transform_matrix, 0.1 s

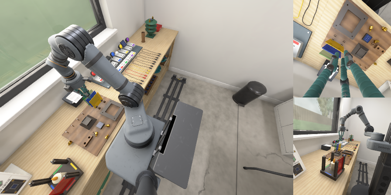R 528 -85 198, -1 0 -100, -97 25 1, 20. Base. Camera -30 107 839, 23 -48 -85, -90 -43 0
matrix: -0.255 -0.967 -0.006 0.528 -0.967 0.255 0.004 -0.085 -0.002 0.007 -1.000 0.198; gripper: 0.020
base: 0.000 0.000 0.000

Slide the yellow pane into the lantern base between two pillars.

matrix: -0.048 -0.999 -0.002 0.540 -0.999 0.048 -0.005 -0.113 0.005 0.002 -1.000 0.184
